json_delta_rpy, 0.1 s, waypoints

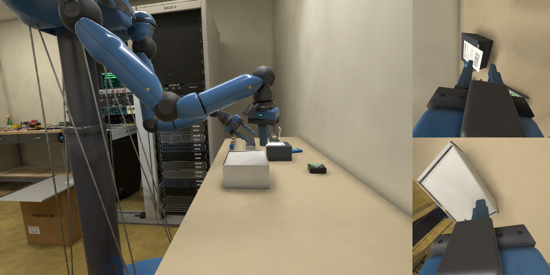R 611 -48 151, 1 22 -98, 90 -43 -9, 0. L 569 273 121, 78 -2 -63, -63 1 -78, 38. Base. Camera 545 -862 304, -17 97 -16, 99 16 -6

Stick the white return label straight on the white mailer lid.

{"right": {"position": {"x": -7.2, "y": 10.6, "z": 7.9}, "rotation": {"roll": -7.1, "pitch": -5.0, "yaw": 10.8}}, "left": {"position": {"x": 16.0, "y": 22.7, "z": -10.9}, "rotation": {"roll": 0.3, "pitch": -3.5, "yaw": 1.0}}, "base": {"forward": 0.0, "left": 0.2, "turn_left": 0.0}}
